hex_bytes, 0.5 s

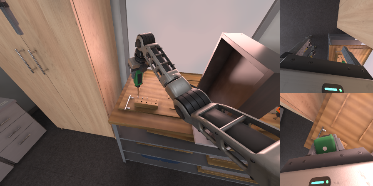R -15 320 517, -18 92 34, 88 -1 48, 42. L -432 80 354, -3 100 2, 38 0 93, 110. Base. Camera 541, 0 66 75, 100 0 0

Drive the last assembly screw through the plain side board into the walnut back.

831801777800800800B62800800800800800800000800800800
